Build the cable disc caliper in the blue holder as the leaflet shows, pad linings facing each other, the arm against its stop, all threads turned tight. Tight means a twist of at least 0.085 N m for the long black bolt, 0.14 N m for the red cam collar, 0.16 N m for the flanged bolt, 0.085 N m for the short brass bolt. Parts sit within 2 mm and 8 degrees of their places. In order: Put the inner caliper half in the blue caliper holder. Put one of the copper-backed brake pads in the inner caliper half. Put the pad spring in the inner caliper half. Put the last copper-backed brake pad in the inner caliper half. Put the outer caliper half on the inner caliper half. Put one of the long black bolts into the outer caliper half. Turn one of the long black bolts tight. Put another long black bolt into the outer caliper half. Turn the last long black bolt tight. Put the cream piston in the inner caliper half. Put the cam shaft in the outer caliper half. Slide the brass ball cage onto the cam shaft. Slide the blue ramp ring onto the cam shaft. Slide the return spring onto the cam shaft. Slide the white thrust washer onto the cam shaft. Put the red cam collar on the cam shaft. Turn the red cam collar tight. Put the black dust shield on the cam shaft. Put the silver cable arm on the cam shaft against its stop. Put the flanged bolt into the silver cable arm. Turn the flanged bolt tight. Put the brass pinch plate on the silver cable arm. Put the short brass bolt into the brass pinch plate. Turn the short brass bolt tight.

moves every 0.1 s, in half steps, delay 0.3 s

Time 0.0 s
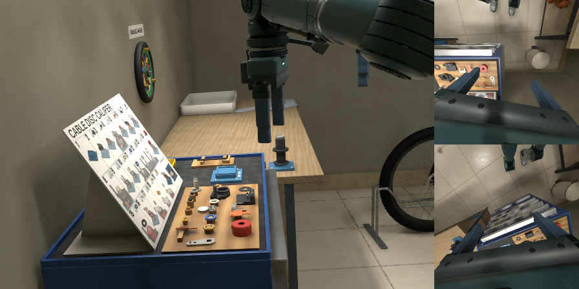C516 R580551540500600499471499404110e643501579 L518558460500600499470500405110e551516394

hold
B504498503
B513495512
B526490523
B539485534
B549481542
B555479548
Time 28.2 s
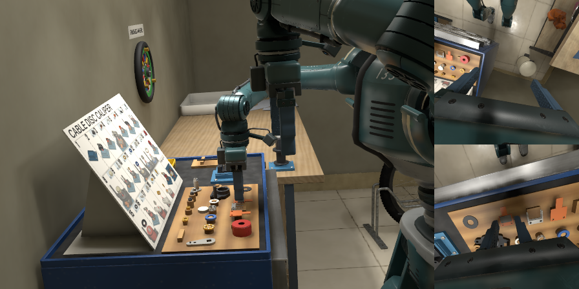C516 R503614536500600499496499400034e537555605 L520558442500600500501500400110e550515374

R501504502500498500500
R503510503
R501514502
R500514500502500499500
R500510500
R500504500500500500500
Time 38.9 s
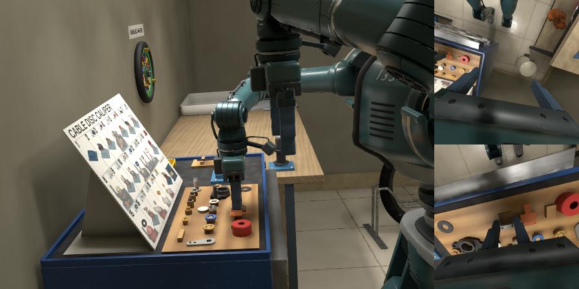C516 R501615522500600500495500400029e526555593 L520558442500600500501500400110e550516375

R494468578
R492490613
R491502630e586496572
R491502630
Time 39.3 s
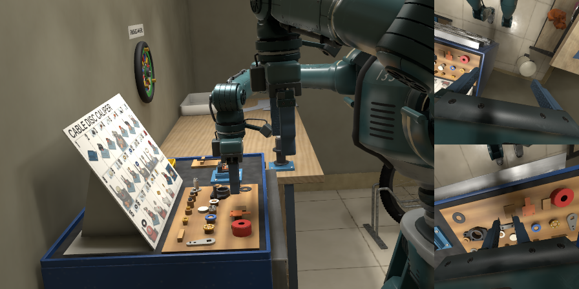C516 R501604526499600500495500400029e529551597 L520558442500600500501500400110e550516375

R491502630
R491502630
R490502628
R492502621503502500500
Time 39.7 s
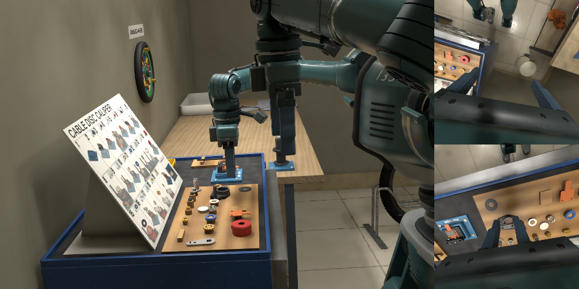C516 R499603551500600499495499400029e546550612 L520558442500600500501500400110e550516375

R494504599
R496508573
R496520542500500500500
R498528520
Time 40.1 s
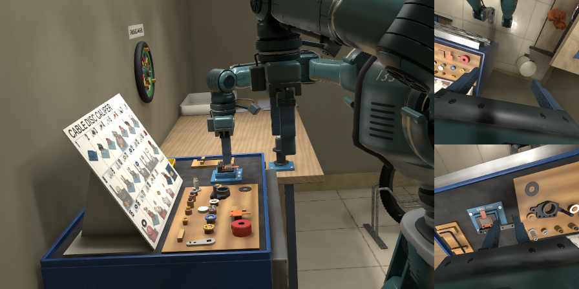C516 R497604578499600499495499400029e561551619 L520558442500600500501500400110e550516375

R501520504
R500506500
hold
hold
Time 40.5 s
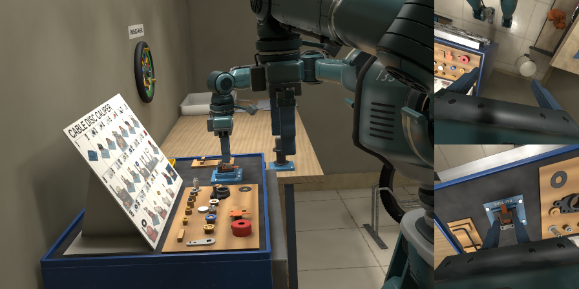C516 R496607589500600499495499400029e565552621 L520558442500600500501500400110e550516375

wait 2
R499502498
R499506498
R500510500
R500510500
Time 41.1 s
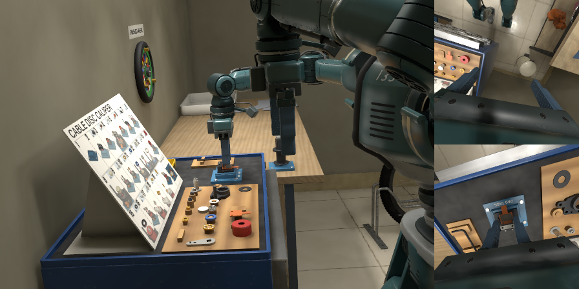C516 R496608589499600499494499400029e565552621 L520558442500600500501500400110e550516375

R500506500
R500506500
R500508500
R500508500
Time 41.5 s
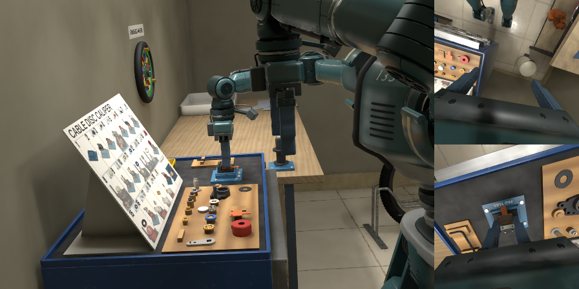C516 R496610589499600499494499400029e565552621 L520558442500600500501500400110e550516375

R500504500
hold
hold
hold
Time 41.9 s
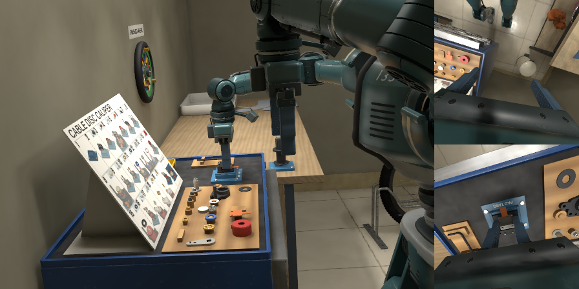C516 R496612589499600499494499400029e565553621 L520558442500600500501500400110e550516375

hold
R500500500500500500510
R500500500500500500507
hold
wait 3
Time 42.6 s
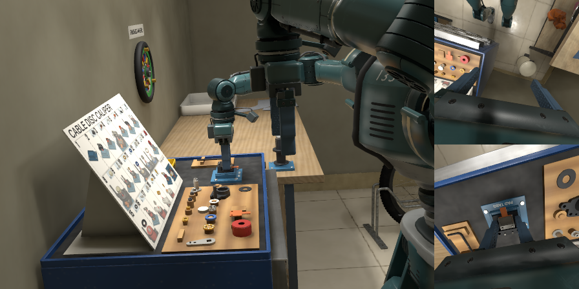C516 R496612589499600499494499400036e565553621 L520558442500600500501500400110e550516375

R500476497e498490501
R500454487e498486501
R502458449e481490495
R504480405e460496486
R505492378e442498478
R507496367e430498469
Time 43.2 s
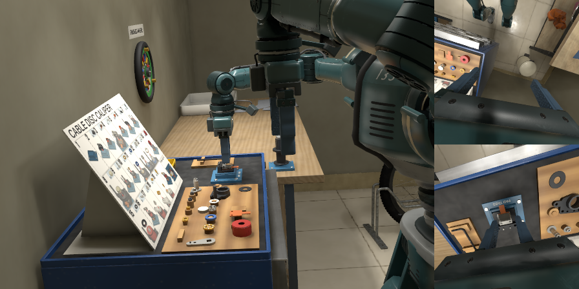C516 R496605587499600499494499400036e565551620 L520558442500600500501500400110e550516375

R507498364e421498459
R508498366e418498448
R508498363499498498500e412498438
R508498366e413500430
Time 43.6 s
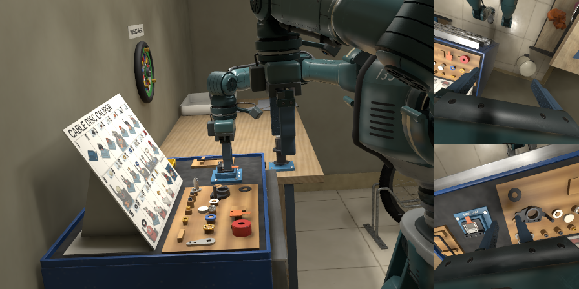C516 R497604561499600500495500400036e553550616 L520558442500600500501500400110e550516375

R508500366e417498418
R506500373498500501500e423500411
R505502394e442500424
R504506421e459502438
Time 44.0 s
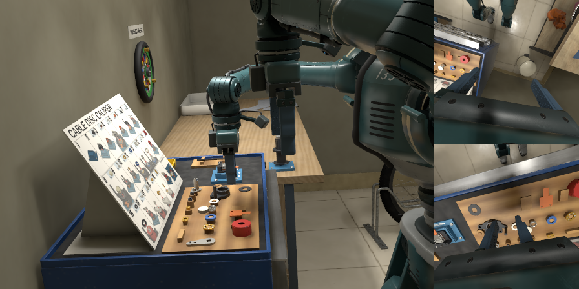C516 R500603532500600500495500400036e535550603 L520558442500600500501500400110e550516375

R503520456e478508464
R502534483
R500540497
R500534500
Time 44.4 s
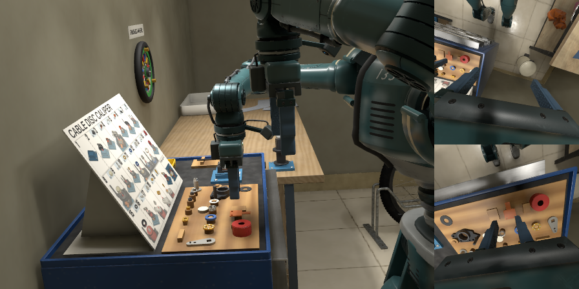C516 R501604511500600500495500400036e521550586 L520558442500600500501500400110e550516375

R500522500
hold
hold
hold
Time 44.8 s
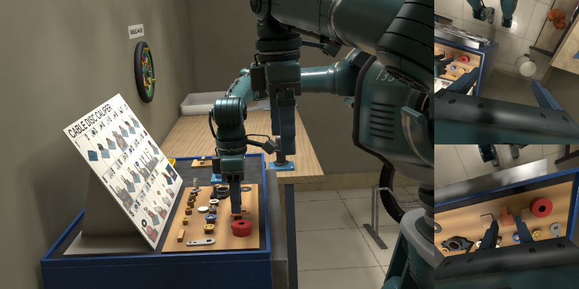C516 R501612510500600500495500400036e520553584 L520558442500600500501500400110e550516375

hold
R500502503
R500506503
R500510500
R500510500
R500506500
